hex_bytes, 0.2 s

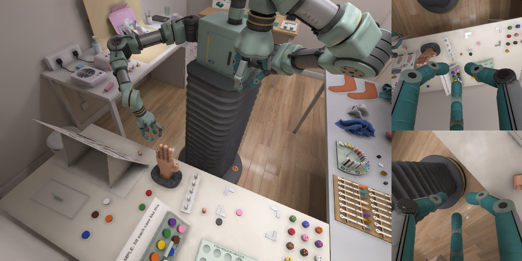R -166 756 660, 35 93 -5, -91 36 20, 32, tips 0 -24 147, 21 12 147, -21 12 147. L 153 305 474, 0 100 0, 100 0 -8, 27, tips 0 22 147, 19 -11 147, -19 -11 146. Base. Camera 844, 4 73 68, 100 -6 0

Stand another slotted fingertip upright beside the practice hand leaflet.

8AE9357DEA39993A73C5E8008008008008008008008008008047FC7FE800800800CD7800800800800800800800800800800800800
